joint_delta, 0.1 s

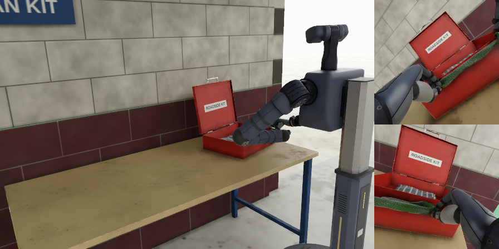R joints 18 55 -51 113 -20 -30 99, 533 -181 110, 45 41 -79, 88 -4 48, 0, tips 16 44 125, 16 59 126, 7 45 63, -10 43 56, -22 42 51. L joints 44 24 -99 112 -35 -98 100, 476 39 101, 64 5 -77, -76 -6 -64, 0, tips 16 -46 122, 20 -59 125, 4 -55 124, -13 -53 122, -28 -54 109. Torso joints 783. Base. Camera -775 1375 697, 80 -54 -25, -56 -82 -4

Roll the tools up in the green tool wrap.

R500500500500500500500501t500519492i503481493m500500501r500500500l500500500 L499499498499497499500500t500506500i500500499m500494500r500492500l500490500 B500500500
